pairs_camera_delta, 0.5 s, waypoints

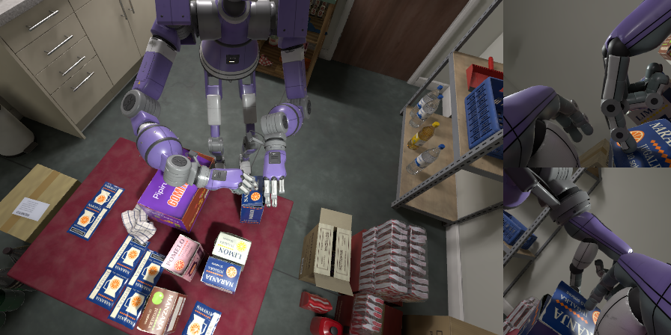R -15 69 782, 53 51 68, 84 -25 -48, 29, tips 15 16 124, 15 77 125, 6 43 74, -10 40 66. L 61 87 755, 7 91 42, 8 -42 90, 60, tips 15 -9 124, 24 -84 125, 6 -85 125, -10 -40 66. Base. Camera 877, 7 -50 -87

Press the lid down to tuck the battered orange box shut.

R: position x=-4 y=-1 z=-3 rotation rx=-0.1 ry=+7.5 rz=-3.7 grip=+1 thumb thumb_x=+0 thumb_y=+0 thumb_z=+0 index index_x=+0 index_y=+1 index_z=+0 middle middle_x=+0 middle_y=+0 middle_z=+0 ring ring_x=+0 ring_y=+0 ring_z=+0 | L: position x=-20 y=-1 z=-1 rotation rx=+0.0 ry=+0.0 rz=+0.1 thumb thumb_x=+0 thumb_y=-1 thumb_z=+0 index index_x=+0 index_y=+1 index_z=+0 middle middle_x=+0 middle_y=+1 middle_z=+0 ring ring_x=+0 ring_y=-1 ring_z=-1 | base forward=+0 left=+0 turn_left=+0.0
